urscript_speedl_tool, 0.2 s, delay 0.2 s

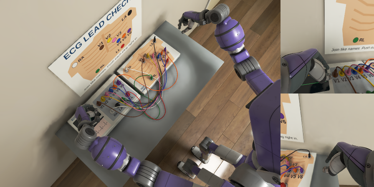R 215 901 633, -32 93 -19, -53 -1 85, 6, tips 15 32 124, 16 62 125, 6 43 74, -10 40 66. L -244 949 210, 32 83 46, 84 -2 -55, 7, tips 14 -31 124, 16 -62 125, 6 -44 65, -10 -42 59. Base. Camera 1054, -1 96 29, 100 1 0

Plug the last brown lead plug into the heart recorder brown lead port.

speedl(in_tool([0.000, 0.000, 0.000, 0.00, 0.00, 0.00]), a=5) # right
rq_move(241) # right
set_thumb([0.000, 0.000, 0.000]) # right
set_index([0.000, 0.000, 0.000]) # right
set_middle([0.000, 0.000, 0.000]) # right
set_ring([0.000, 0.000, 0.000]) # right
speedl(in_tool([-0.051, 0.142, -0.150, -0.01, -0.39, 0.10]), a=5) # left
rq_move(240) # left
set_thumb([0.000, 0.000, 0.000]) # left
set_index([0.000, 0.000, 0.000]) # left
set_middle([0.000, -0.012, 0.014]) # left
set_ring([0.000, 0.004, 0.005]) # left
set_base([0.000, 0.000, 0.00])
